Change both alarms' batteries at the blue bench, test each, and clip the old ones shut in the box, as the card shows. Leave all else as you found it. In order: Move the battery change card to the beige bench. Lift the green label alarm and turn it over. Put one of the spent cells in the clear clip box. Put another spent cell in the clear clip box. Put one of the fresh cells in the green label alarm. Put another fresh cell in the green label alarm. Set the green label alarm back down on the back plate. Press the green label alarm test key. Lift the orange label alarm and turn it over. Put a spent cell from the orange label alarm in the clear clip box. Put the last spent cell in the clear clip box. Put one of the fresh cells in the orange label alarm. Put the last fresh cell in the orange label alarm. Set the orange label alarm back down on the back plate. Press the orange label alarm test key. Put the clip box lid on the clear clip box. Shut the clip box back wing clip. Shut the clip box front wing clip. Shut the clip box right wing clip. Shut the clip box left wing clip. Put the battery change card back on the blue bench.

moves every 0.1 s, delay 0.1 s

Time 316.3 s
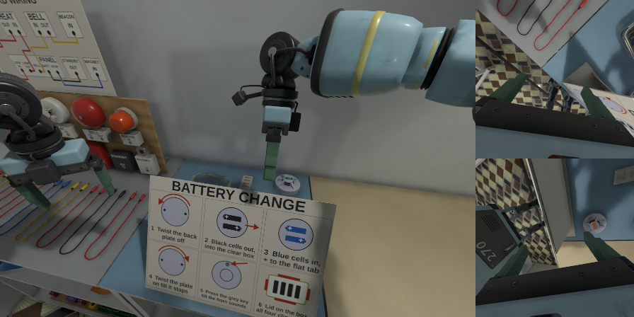C537 R522566331492593463518538591110e581512298 L418579321500600500594500535110e369547266

R516497500
hold
hold
hold
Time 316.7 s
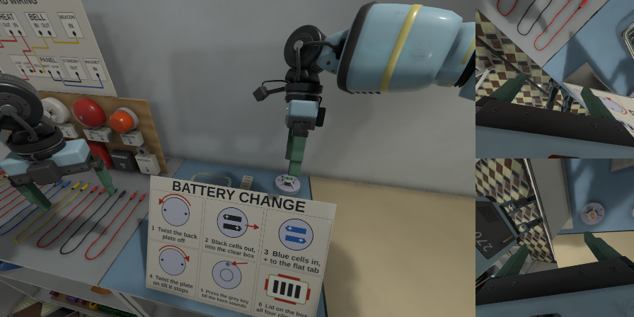C537 R531564332492593463518538591110e587512296 L418579321500600500594500535110e369547266

hold
hold
hold
hold
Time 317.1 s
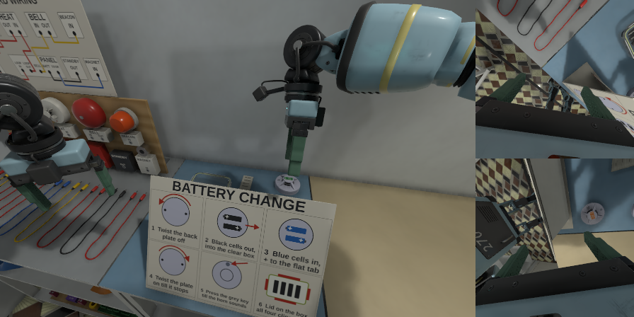C537 R531564332493593463518538591110e587512296 L418579321500600500594500535110e369547266

hold
hold
hold
hold
